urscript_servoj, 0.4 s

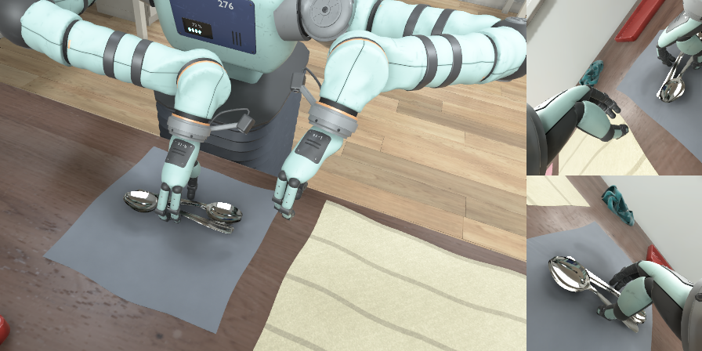R joints 108 18 -81 95 89 -110 139, 503 117 21, 0 0 -100, 100 -3 0, 40, tips 13 13 104, 18 65 106, 3 65 105. L joints 51 98 -23 131 97 -75 67, 491 289 101, 0 0 -100, -98 21 1, 22, tips 13 -22 104, 18 -57 105, 3 -57 105. Torso joints 122. Base. Camera 876 344 519, -69 -18 -70, -34 94 9
servoj([1.8905, 0.3126, -1.4146, 1.6575, 1.5590, -1.9226, 2.4284]) # right
rq_move(129) # right
set_thumb([0.013, 0.013, 0.104]) # right
set_index([0.018, 0.065, 0.106]) # right
set_middle([0.003, 0.065, 0.105]) # right
servoj([0.8859, 1.7027, -0.4047, 2.2793, 1.6960, -1.3112, 1.1645]) # left
rq_move(185) # left
set_thumb([0.013, -0.022, 0.104]) # left
set_index([0.018, -0.057, 0.105]) # left
set_middle([0.003, -0.057, 0.105]) # left
set_torso([0.122])
set_base([0.000, 0.000, 0.0000])

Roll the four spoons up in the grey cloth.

servoj([1.9273, 0.3321, -1.3927, 1.6668, 1.6100, -1.9419, 2.4242]) # right
rq_move(128) # right
